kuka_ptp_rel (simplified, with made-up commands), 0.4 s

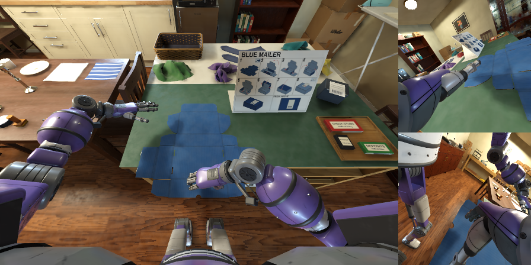R joints 9 34 -39 131 47 -74 -39, 199 -27 49, 0 1 -100, -1 100 1, 96, tips 16 -12 123, 21 106 124, 4 106 125, -13 107 122. L joints 40 39 -17 63 94 -69 -69, 498 278 58, 3 -29 -96, -57 78 -26, 50, tips 92 -81 70, 27 -140 101, 4 -153 102, -18 -145 97. Torso joints 516. Base. Head 0 57. Camera 100 0 578, 54 0 -84, 0 -100 0

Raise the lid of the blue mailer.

L: GRIP(70.2)
L: SET_thumb({thumb_x 15.4, thumb_y 18.1, thumb_z -6.4})
